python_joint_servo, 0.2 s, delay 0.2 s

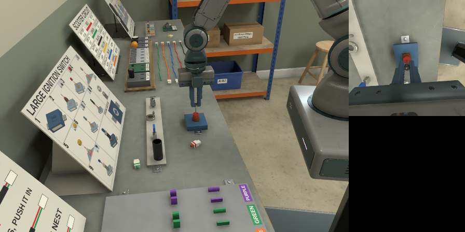R joints 25 32 19 121 -20 30 -95, 477 -65 85, -1 1 -100, -97 -25 0, 11. Torso joints 564. Base. Camera 404 759 567, 15 -83 -54, -99 -15 -4
arm.servo_j([0.439, 0.563, 0.336, 2.120, -0.350, 0.517, -1.662])
arm.gripper.move(0.011)
torso.move(0.564)
base.move(0.000, 0.000, 0.000)

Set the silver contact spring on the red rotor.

arm.servo_j([0.423, 0.569, 0.324, 2.121, -0.359, 0.506, -1.648])
arm.gripper.move(0.000)
